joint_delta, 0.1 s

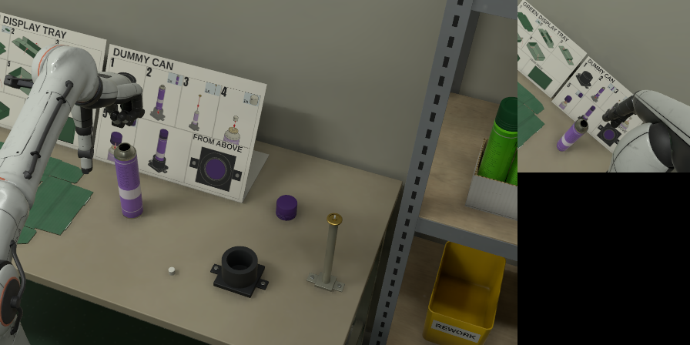R joints -8 -13 101 -23 66 -8, 556 71 360, 0 0 -100, 100 0 0, 136, tips 21 -16 175, 34 148 177, 9 149 178, -15 57 97, -30 54 94. Torso joints 421. Camera -462 -491 1362, 70 17 -70, 26 -97 3

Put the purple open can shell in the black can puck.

R500500500501500499500t500500500i500499500m500500500r501500497l500501493
